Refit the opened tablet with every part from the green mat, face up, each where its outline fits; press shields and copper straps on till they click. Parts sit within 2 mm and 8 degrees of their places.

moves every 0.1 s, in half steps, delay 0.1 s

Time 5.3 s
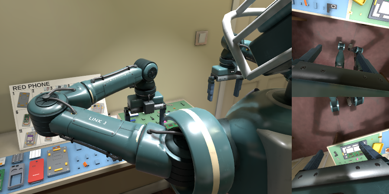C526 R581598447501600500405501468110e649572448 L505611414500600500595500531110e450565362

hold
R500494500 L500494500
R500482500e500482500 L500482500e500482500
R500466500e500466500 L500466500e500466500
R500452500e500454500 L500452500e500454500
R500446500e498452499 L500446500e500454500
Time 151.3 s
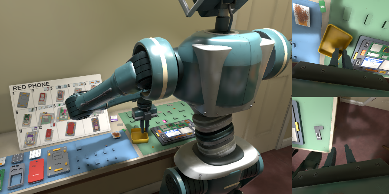C526 R610648504500600499570501571027e675558492 L509656476500600500592500539012e447597431

L593500539e566528572
L593500537e571526568
L595500537
L595500537
L593502537
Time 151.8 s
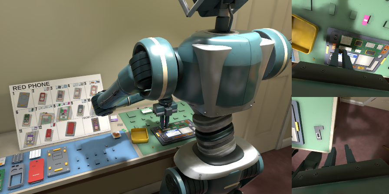C526 R610648504500600499570501571027e675558492 L534655486501600499592500539012e467604449

L593504539
L593506539
L591506538e585496543
L584508534e577492536
L570510530
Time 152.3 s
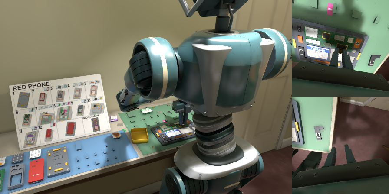C526 R610648504500600499570501571027e675558492 L558657495501600499592500539012e490604460

L547512518
L528512513
L511508505
L504504501
hold
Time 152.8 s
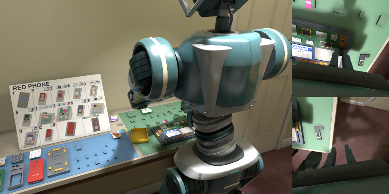C526 R610648504500600499570501571027e675558492 L565659497501600499592499539012e497604462

hold
L500502500
L500506500
L500506500
L500506500
L500504500
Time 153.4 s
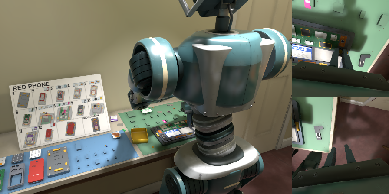C526 R610648504500600499570501571027e675558492 L565660497501600499592499539012e497605462

L500504500
hold
hold
hold
hold
L500500500500500500515
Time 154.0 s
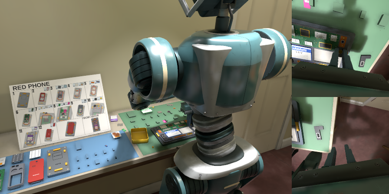C526 R610648504500600499570501571027e675558492 L565661497501600499592499539012e497605461

L500500500500500500503
L502492501
L507478504
L487470517
L462472536
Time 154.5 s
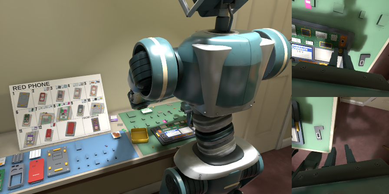C526 R610648504500600499570501571027e675558492 L565658498501600499592499539015e496604462

L441478557500502500519
L428486570
L422490577500502500500
L420494578500502500500e472468517
L422498579501504498500e480466519
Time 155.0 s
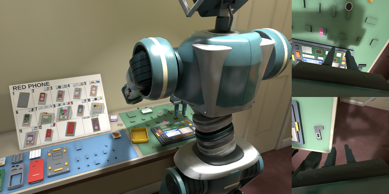C526 R610648504500600499570501571027e675558492 L548654514501600499593499537034e489597466

L422502579
L426508572500502500500
L435512564
L449516549
L467520532
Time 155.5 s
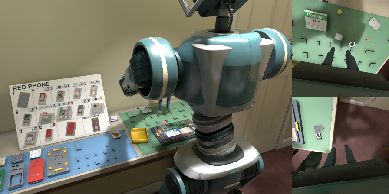C526 R610648504500600499570501571027e675558492 L530656532502600498594499535034e489591470

L485518516
hold
hold
hold
hold
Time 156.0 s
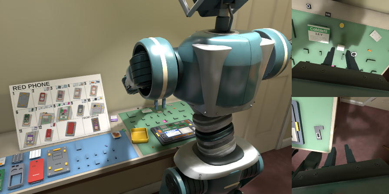C526 R610648504500600499570501571027e675558492 L527659535502600498594499535034e491591471

L500516500
L501530502500498500500
L501532502
L499522502
L500512500
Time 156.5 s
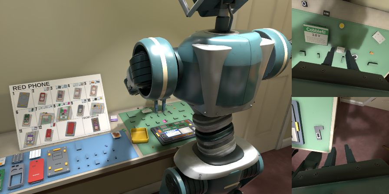C526 R610648504500600499570501571027e675558492 L527664536502600498593499536034e494592470

L500506500
hold
hold
L500500500500500500466
hold
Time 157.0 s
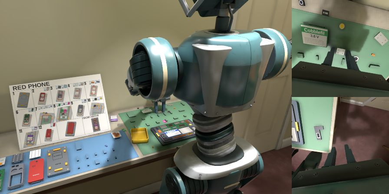C526 R610648504500600499570501571027e675558492 L527666536502600498593499536034e495592470

hold
hold
hold
hold
L501486498
L504474493
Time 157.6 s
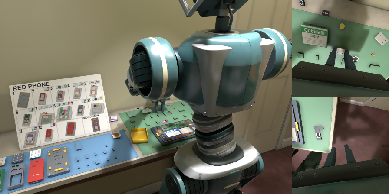C526 R610648504500600499570501571027e675558492 L527665535502600498593499536024e494592470

L509470471
L516474448500498500500
L522482429e444520470
L524486422498498499500e450518470
L525490418498498499500
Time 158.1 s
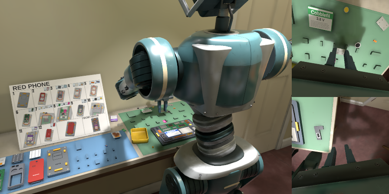C526 R610648504500600499570501571027e675558492 L531658523502600500593499537024e482596465

L526492416498496499500
L526496416
L525500418498498499500
L523506425498498499500
L519510437
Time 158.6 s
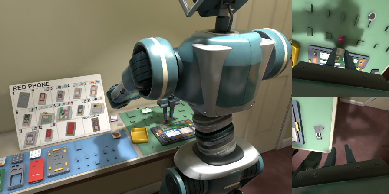C526 R610648504500600499570501571027e675558492 L537657502502600500592498539024e475602456

L513514456
L508516475
L503510490
L501504496
hold
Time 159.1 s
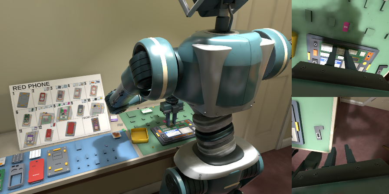C526 R610648504500600499570501571027e675558492 L539659496502600499592499540024e475605453

hold
L500504500
L500508500498498499500
L500508500
L499506502
L500506500
